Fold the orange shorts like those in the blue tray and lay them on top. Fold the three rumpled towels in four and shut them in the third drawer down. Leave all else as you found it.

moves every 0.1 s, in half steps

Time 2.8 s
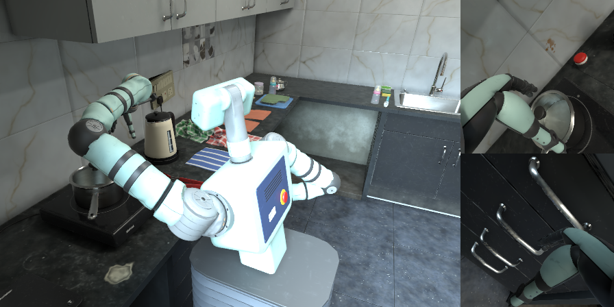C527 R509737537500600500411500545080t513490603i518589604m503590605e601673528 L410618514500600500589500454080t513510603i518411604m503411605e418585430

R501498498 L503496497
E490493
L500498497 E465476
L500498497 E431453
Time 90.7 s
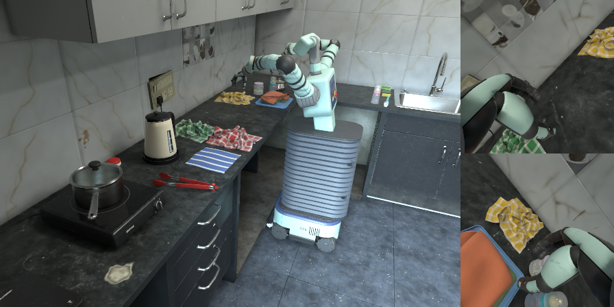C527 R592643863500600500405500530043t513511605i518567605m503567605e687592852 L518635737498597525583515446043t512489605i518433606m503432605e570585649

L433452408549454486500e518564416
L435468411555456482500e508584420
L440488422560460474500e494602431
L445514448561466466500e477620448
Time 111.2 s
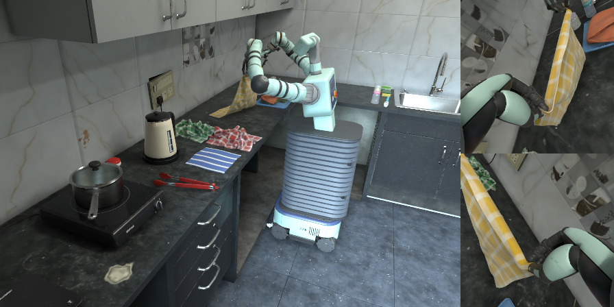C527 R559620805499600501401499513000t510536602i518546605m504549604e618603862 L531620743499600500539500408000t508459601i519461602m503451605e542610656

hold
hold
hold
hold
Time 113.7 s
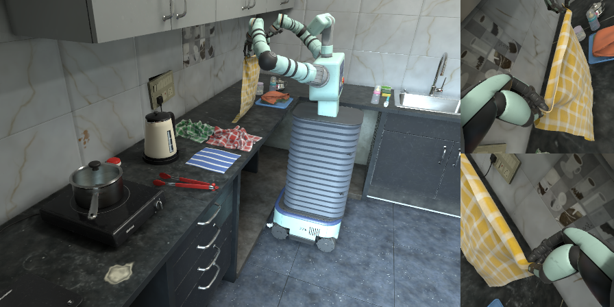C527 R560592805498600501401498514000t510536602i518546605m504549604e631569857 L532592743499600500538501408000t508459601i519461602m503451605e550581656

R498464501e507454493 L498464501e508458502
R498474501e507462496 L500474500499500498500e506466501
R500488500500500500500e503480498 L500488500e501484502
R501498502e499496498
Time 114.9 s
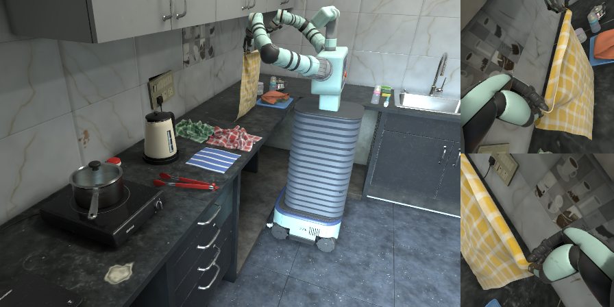C527 R559587806499600500401499513000t510536602i518546605m504549604e633560856 L531587743500600500539500408000t508459601i519461602m503451605e551574656

hold
hold
hold
hold
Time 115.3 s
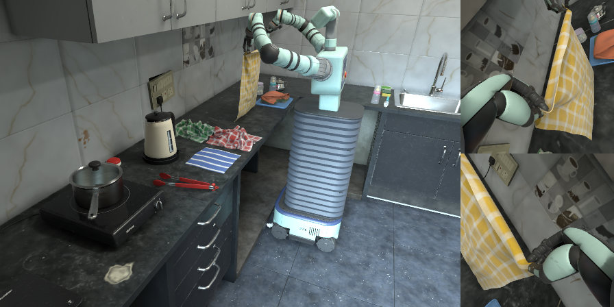C527 R559587806499600500401499513000t510536602i518546605m504549604e633560856 L531587743500600500538500408000t508459601i519461602m503451605e551574656

hold
hold
R511480495501500497500 L511480495497498499500
R519462492499498496500 L519464492
R523458492498498494500 L523460492496498498500
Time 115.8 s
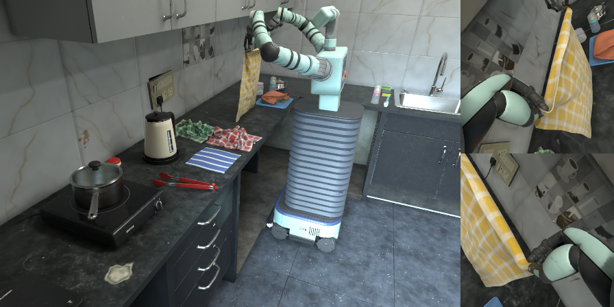C527 R561584805501600500401501513000t510536602i518546605m504549604e633558855 L532584742501600499539499408000t508459601i519461602m503451605e552571656

R525462490498500494500 L525464490493496497500
R525468490500500493500 L525470490494496499500
R523476492500500493500 L525474490494498499500
R523482492499500496500 L524480489496498498500
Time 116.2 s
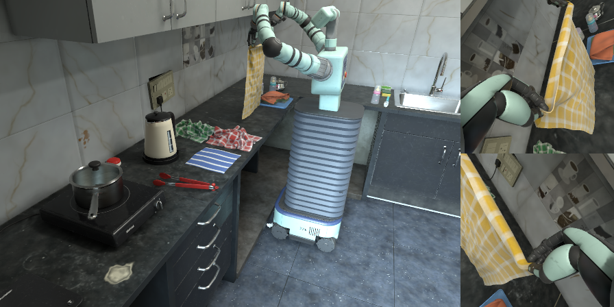C527 R566577803506600499401506513000t510536602i518546605m504549604e635554852 L537577740502600494542494409000t508459601i519461602m503451605e554566657

R525484490501500497500 L524486489496498498500
R527486489501500497500 L527488489496498498500
R528488491499500496500 L527486489497498499500
R528490491 L528488488497498499500
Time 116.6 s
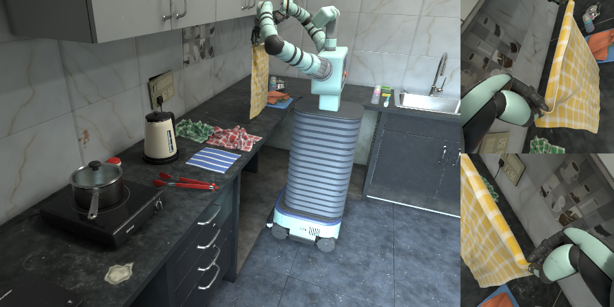C527 R571575801509600499401509513000t510536602i518546605m504549604e637551852 L543575737503600492543491410000t508459601i519461602m503451605e556563655

R528490488501500497500 L528490488498498497500
R528490488499500496500 L528490488498498497500
R528490488 L528492488497498499500
R530492487501500497500 L528492488497498499500
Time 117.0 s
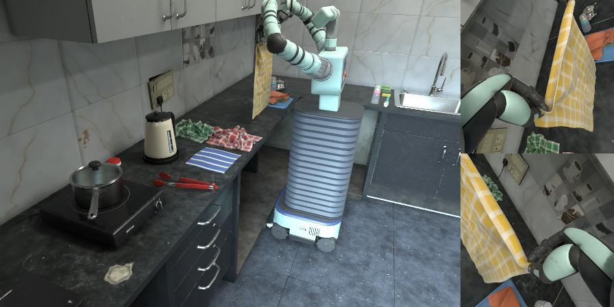C527 R577573798511599499401511513000t510536602i518546605m504549604e640549851 L548574735504599490544489411000t508459601i519461602m503451605e558561653

R531494489499500496500 L531492489496498498500
R531494489 L533494488496498498500
R529494490 L531496489497498499500
R520496494501500497500 L519496492
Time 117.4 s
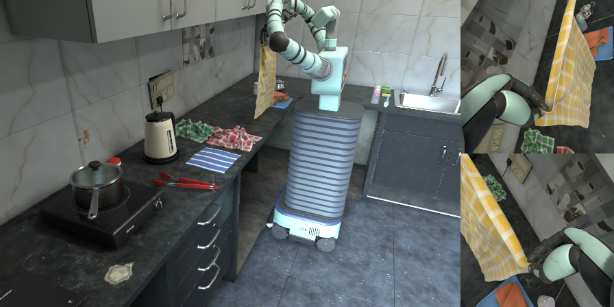C527 R583573795513599498402513513000t510536602i518546605m504549604e643547851 L555573732505599488546487412000t508459601i519461602m503451605e560559651

hold
hold
R500498500
hold
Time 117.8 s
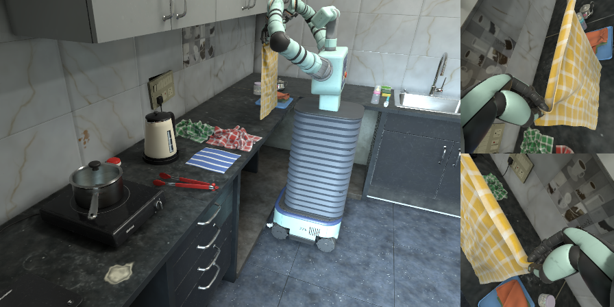C527 R584573795514599499402514513000t510536602i518546605m504549604e643547851 L555573732506599488546487412000t508459601i519461602m503451605e561559651

hold
hold
hold
hold
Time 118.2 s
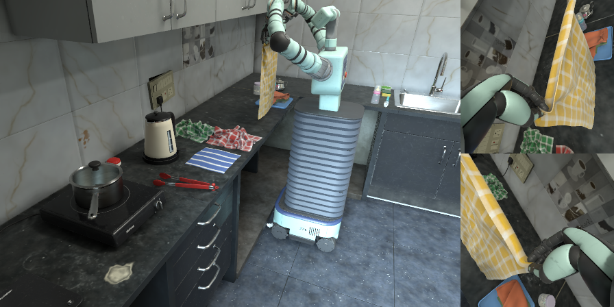C527 R584573795514599499402514513000t510536602i518546605m504549604e643547851 L555573732506599488546487412000t508459601i519461602m503451605e561559650

hold
hold
hold
hold
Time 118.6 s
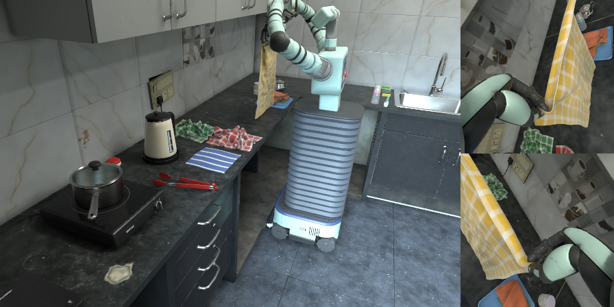C527 R584573795514599499402514513000t510536602i518546605m504549604e643547851 L555573732506599488546487412000t508459601i519461602m503451605e561559651

hold
hold
hold
hold
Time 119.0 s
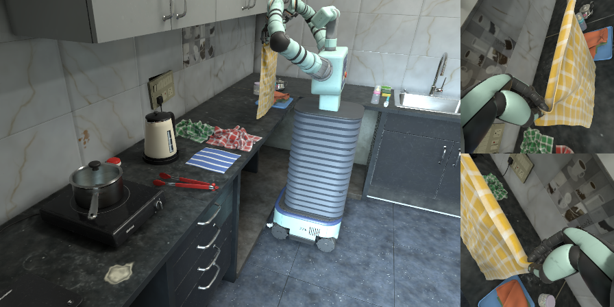C527 R584573795514599499402514513000t510536602i518546605m504549604e643547851 L555573732506599488546487412000t508459601i519461602m503451605e561559651

hold
hold
hold
hold
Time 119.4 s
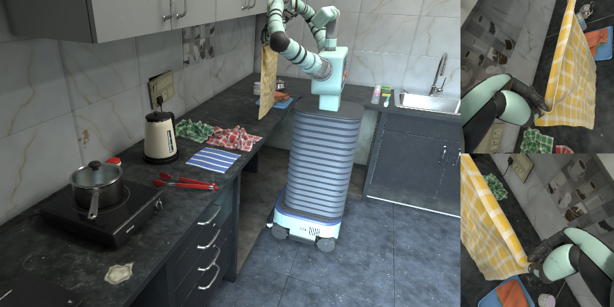C527 R584573795514599499402514513000t510536602i518546605m504549604e643547851 L555573732506599488546487412000t508459601i519461602m503451605e561559651

hold
hold
hold
hold
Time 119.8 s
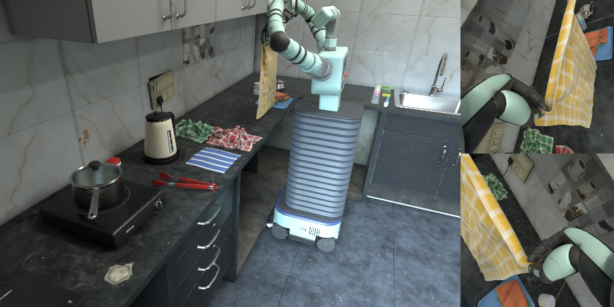C527 R584573795514599499402514513000t510536602i518546605m504549604e643547851 L555573732506599488546487412000t508459601i519461602m503451605e561559651

hold
hold
hold
hold
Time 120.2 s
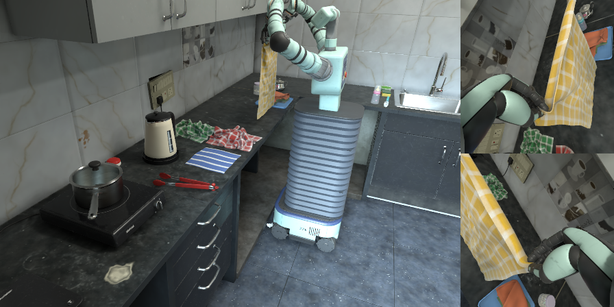C527 R584573795514599499402514513000t510536602i518546605m504549604e643547851 L555573732506599488546487412000t508459601i519461602m503451605e561559651

hold
hold
hold
hold
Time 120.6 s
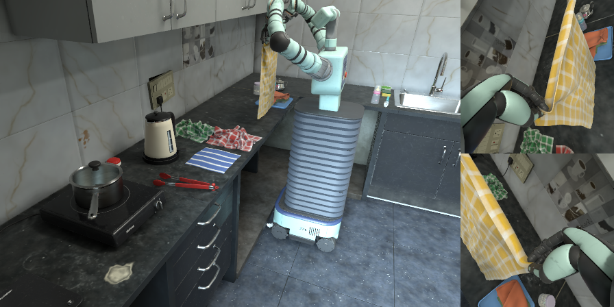C527 R584573795514599499402514513000t510536602i518546605m504549604e643547851 L555573732506599488546487412000t508459601i519461602m503451605e561559651

hold
R519500492498498501500 L519498492502498496500
R533502485497496502500 L533502485504496495500
R532504486496498501500 L530504484506496494500
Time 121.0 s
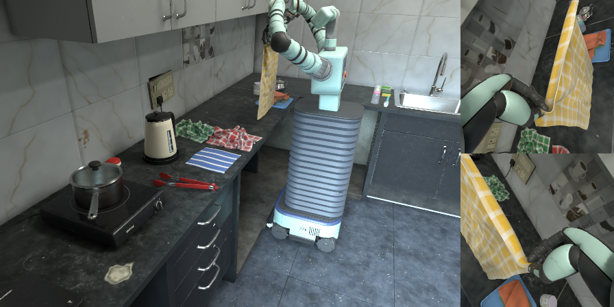C527 R587573793513599498402513511000t510536602i518546605m504549604e645547851 L558573730508599489547487413000t508459601i519461602m503451605e562559648

R522506490496498501500 L521506488506496494500
R511510495496496501500 L510510493506496494500
R500516500496496501500 L501514497504498495500
R486522507497498502500 L486522505503498498500
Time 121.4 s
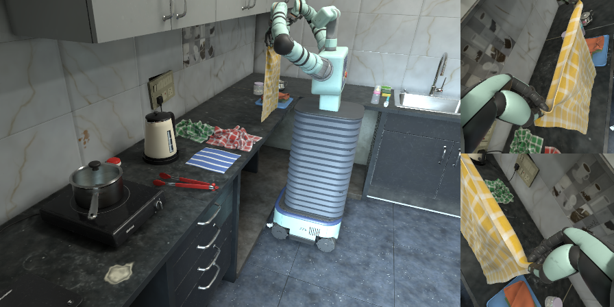C527 R589576792513599495401513509000t510536602i518546605m504549604e646549853 L561576728512599494549488413000t508459601i519461602m503451605e564561644

R475530512501500504500 L475530512504500502500
R464536517 L462536519502500503500
R454540521502500503500 L453540520501500504500
R453540520502500506500 L453540520501500504500
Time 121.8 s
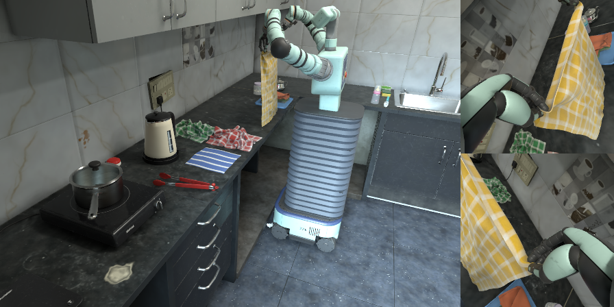C527 R581585796510599495401511509000t510536602i518546605m504549604e642554855 L552585732511599495549491413000t508459601i519461602m503451605e561566645

R456540518 L457540519501500504500
R459540518502500503500 L459540518503500505500
R460540520502500503500 L459540518
R459540518501500504500 L459540518501500504500
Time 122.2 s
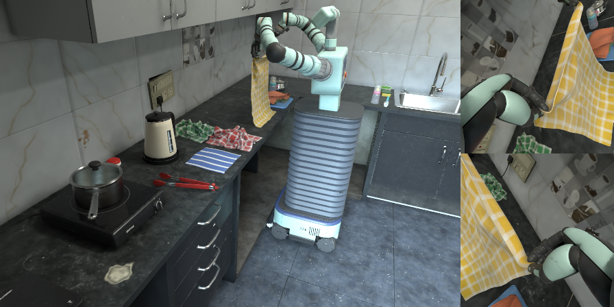C527 R570594800508600496401508509000t510536602i518546605m504549604e637560857 L542594737509600497549493413000t508459601i519461602m503451605e556571648

R457540519501500504500 L457540519501500504500
R457540519502500503500 L457538519502500503500
R457540519502500503500 L457538519502498503500
R459538518501500504500 L459540518501498504500
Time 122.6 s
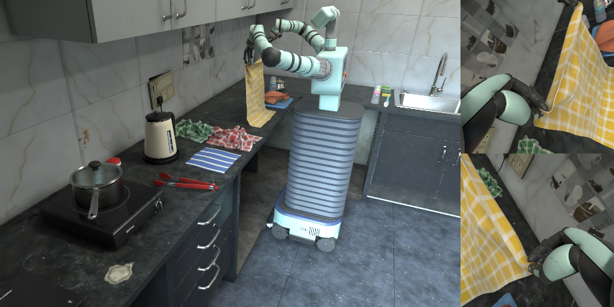C527 R560604805506600497401506509000t510536602i518546605m504549604e632567858 L532604742507600497549494413000t508459601i519461602m503451605e552577652

R459538518502500506500 L461538517502500506500
R461536517 L461536517
R462534516 L464534517502500503500
R464534517501500504500 L462534516
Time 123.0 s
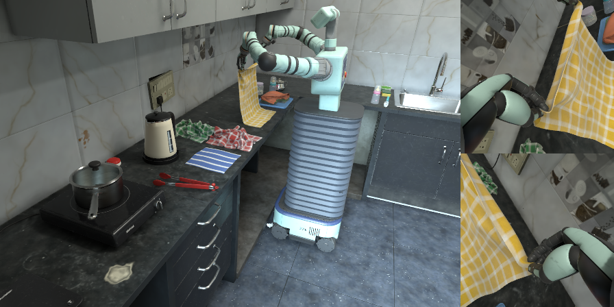C527 R551613809504600498400504509000t510536602i518546605m504549604e627573858 L523613746504600498549496413000t508459601i519461602m503451605e549583656

R464534517 L462534516
R462532516 L465532516
R464532515 L465532516501500504500
R467530515 L467532515
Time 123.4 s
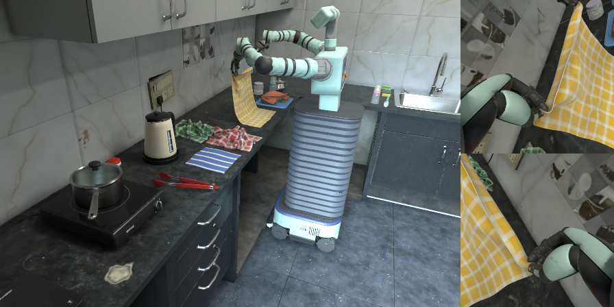C527 R542621813503600498400503509000t510536602i518546605m504549604e623580858 L514621750503600498549497413000t508459601i519461602m503451605e546589661

R466530514502500503500 L467530515
R467530515 L467530515
R467528515 L467530515502500503500
R467530515499502503500 L467528515
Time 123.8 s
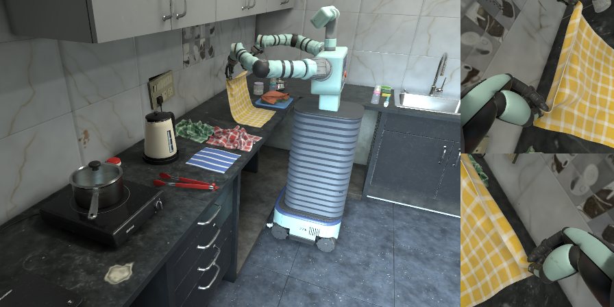C527 R534628817502600499400502509000t510536602i518546605m504549604e619585856 L506629753503600499549498413000t508459601i519461602m503451605e544594666

R467528515 L468528514
R468528514 L468528514
R467526512502500503500 L468526514
R470526513 L470526513502498503500
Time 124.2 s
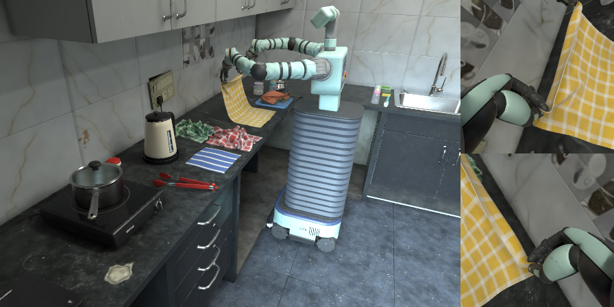C527 R525635820501600499400501509000t510536602i518546605m504549604e614591853 L498636757502600499549498413000t508459601i519461602m503451605e542599672

R470526513 L470526513
R470524513 L472524512499500503500
R475522512 L475522512499500503500
R486512507 L486512507
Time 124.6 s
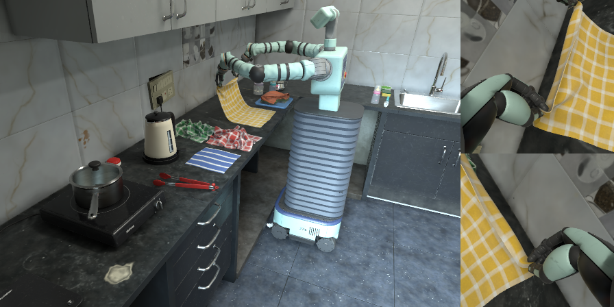C527 R519641823501600499400501509000t510536602i518546605m504549604e610595850 L491642760501600500549499413000t508459601i519461602m503451605e542603678

hold
hold
R503496498501500502500
hold
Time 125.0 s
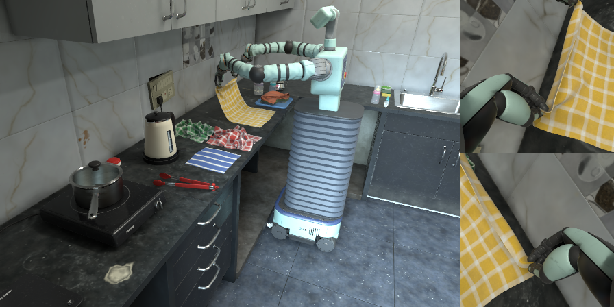C527 R518642823500600500400500509000t510536602i518546605m504549604e610596850 L490642760501600500550500413000t508459601i519461602m503451605e542603679

hold
R503496501
hold
L503496501
